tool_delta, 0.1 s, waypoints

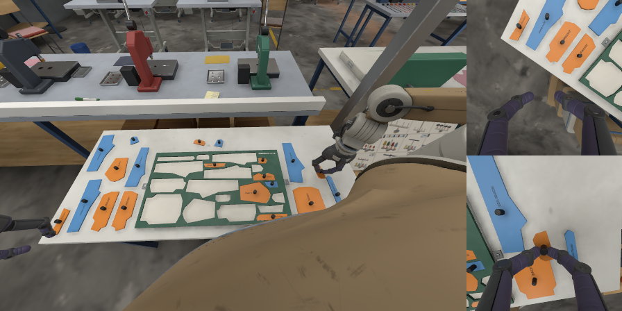R 346 536 288, -1 100 0, 97 1 -24, 7, tips 0 -13 145, 0 11 146. L -469 420 37, 0 100 0, 78 0 63, 33, tips 0 25 146, 0 -25 147. Base. Head -28 56. Camera 604, 0 83 56, 100 0 0

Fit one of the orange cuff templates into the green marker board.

R490469496500500486493t500510496i500486493 L501500500500500500500t500500500i500500500 B500500500
